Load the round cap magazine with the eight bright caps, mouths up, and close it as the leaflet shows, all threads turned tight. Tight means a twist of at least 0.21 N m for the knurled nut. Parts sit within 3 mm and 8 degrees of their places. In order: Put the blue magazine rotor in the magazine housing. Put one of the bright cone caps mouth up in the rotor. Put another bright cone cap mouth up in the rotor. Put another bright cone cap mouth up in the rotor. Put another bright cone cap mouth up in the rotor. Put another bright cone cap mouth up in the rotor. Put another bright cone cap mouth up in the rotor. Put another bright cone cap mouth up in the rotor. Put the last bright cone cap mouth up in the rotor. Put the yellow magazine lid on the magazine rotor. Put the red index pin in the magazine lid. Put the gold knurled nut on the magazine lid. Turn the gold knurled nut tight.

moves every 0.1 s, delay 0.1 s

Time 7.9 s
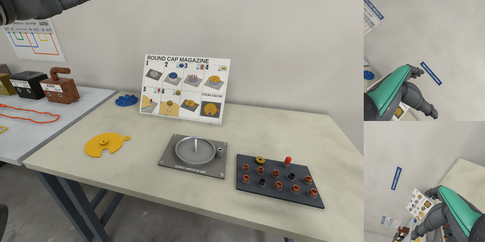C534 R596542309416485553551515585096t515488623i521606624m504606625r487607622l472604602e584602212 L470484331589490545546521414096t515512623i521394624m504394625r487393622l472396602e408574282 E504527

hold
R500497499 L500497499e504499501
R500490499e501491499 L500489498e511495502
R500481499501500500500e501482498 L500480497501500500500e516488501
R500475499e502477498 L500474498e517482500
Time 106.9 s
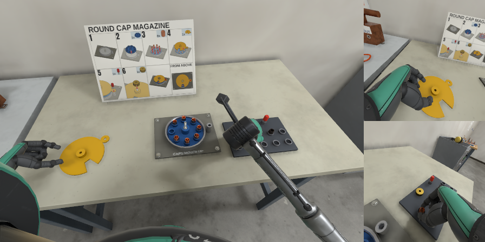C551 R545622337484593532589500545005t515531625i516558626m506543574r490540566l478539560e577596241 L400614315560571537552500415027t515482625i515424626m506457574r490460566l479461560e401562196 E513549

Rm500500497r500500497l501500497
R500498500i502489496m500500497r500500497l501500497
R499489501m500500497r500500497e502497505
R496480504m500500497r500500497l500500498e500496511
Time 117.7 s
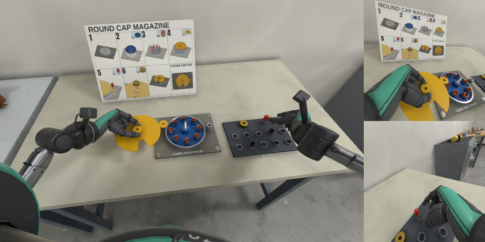C551 R578611345468571563589500545015t515526624i515567626m506544574r490540566l478539560e617562234 L463608334570571509513500401013t515473624i515434626m506455563r490458556l478458551e404588226 E513549

L553487514500512499500
L552487513500512499500
L547490512500511500500
L540496510501509500500
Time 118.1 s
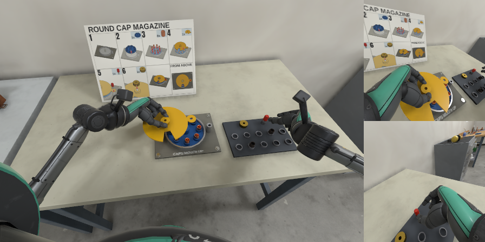C551 R578611345468571563589500545015t515526624i515567626m506544574r490540566l478539560e616562234 L485603340571570496495499400013t515473624i515434626m506455562r489457556l478458551e408594247 E513549

L528505507501506499500
L517511504
L507509501
hold
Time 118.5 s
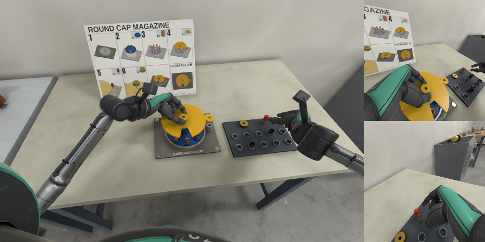C551 R578611345468571563589500545015t515526624i515567626m506544574r490540566l478539560e616562234 L498604343570571490485500401013t515473624i515434626m506455562r489457556l478458551e414596256 E513549

hold
L500500500
hold
hold
L500501501500499499500
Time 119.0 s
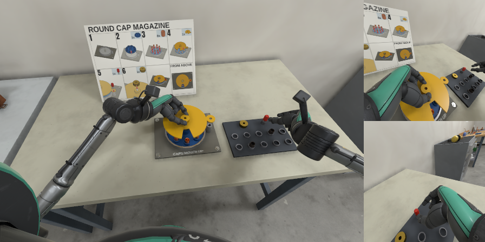C551 R578611345468571563589500545015t515526624i515567626m506544574r490540566l478539560e616562234 L499605343570570490486500401013t515473624i515434626m506455562r489457556l478458551e415597256 E513549

L500503503500499498500
L500504503500499498500
L500504501
L500506499
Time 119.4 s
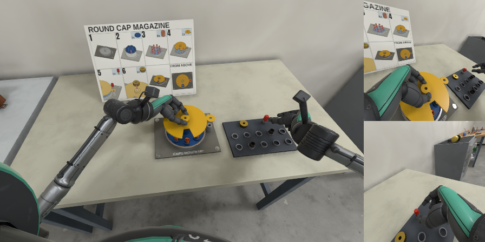C551 R578611345468571563589500545015t515526624i515567626m506544574r490540566l478539560e617562234 L499606344572569491487500401013t515473624i515434626m506455562r489457556l478458551e415597256 E513549

L500507499
L500508500
L500509500
L500510500
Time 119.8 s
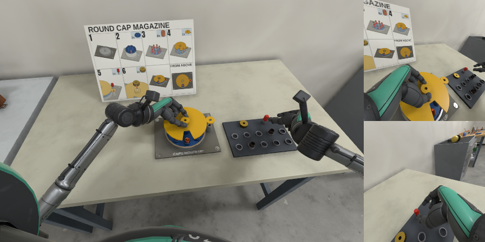C551 R578611345468571563589500545015t515526624i515567626m506544574r490540566l478539560e616562234 L499609344572569491487500401013t515473624i515434626m506455562r489457556l478458551e415597254 E513549

L500510500
L500508500
L500507500
L500505500
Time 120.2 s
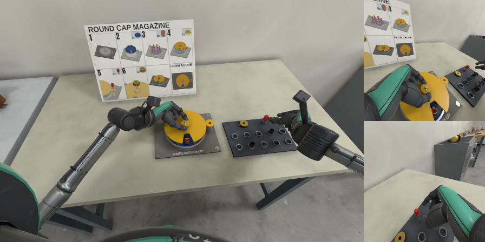C551 R578611345468571563589500545015t515526624i515567626m506544574r490540566l478539560e616562234 L499613344572569491487500401013t515473624i515434626m506455562r489457556l478458551e416597253 E513549

L500504500
hold
hold
L500500500
